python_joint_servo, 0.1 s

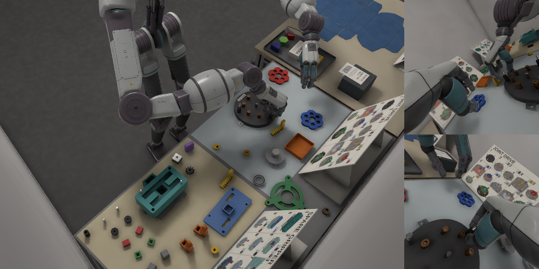R joints 64 29 -78 109 29 -66 50, 607 88 902, 3 2 -100, 85 52 4, 9, tips 21 38 153, 24 77 155, 9 56 78. L joints 14 58 -17 114 79 -30 -26, 610 269 969, 35 -32 -88, -66 58 -48, 30, tips 21 -33 153, 30 -83 155, 6 -83 155. Torso joints 553. Base. Camera 1150 -829 2249, -40 38 -83, 66 75 3
right.servo_j([1.117, 0.511, -1.362, 1.901, 0.513, -1.150, 0.865])
right.gripper.move(0.009)
right.move_thumb(0.021, 0.038, 0.153)
right.move_index(0.024, 0.077, 0.155)
right.move_middle(0.009, 0.056, 0.078)
left.servo_j([0.250, 1.012, -0.292, 1.993, 1.385, -0.528, -0.445])
left.gripper.move(0.030)
left.move_thumb(0.021, -0.033, 0.153)
left.move_index(0.030, -0.083, 0.155)
left.move_middle(0.006, -0.083, 0.155)
torso.move(0.553)
base.move(0.000, 0.000, 0.000)

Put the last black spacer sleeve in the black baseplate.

right.gripper.move(0.015)
right.move_thumb(0.021, 0.033, 0.153)
right.move_index(0.023, 0.083, 0.155)
right.move_middle(0.009, 0.054, 0.087)
left.move_thumb(0.021, -0.032, 0.153)
left.move_index(0.030, -0.084, 0.155)
